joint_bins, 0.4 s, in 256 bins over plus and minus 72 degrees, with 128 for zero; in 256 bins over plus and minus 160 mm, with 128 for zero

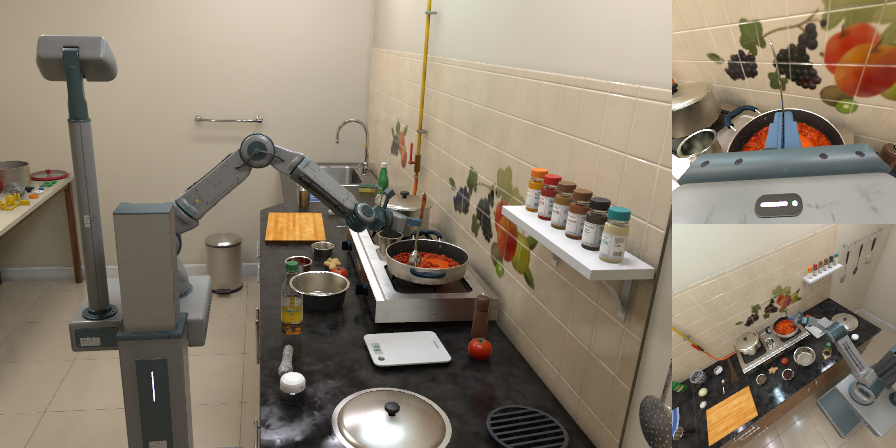R joints 82 43 -18 87 131 43 47, 114 -776 304, 40 -89 -21, -91 -41 -1, 1. Torso joints 581. Base. Camera -1566 -272 861, 94 -14 -31, -14 -99 3

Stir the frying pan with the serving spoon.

116 131 130 121 142 115 121 0 128 128 128 128
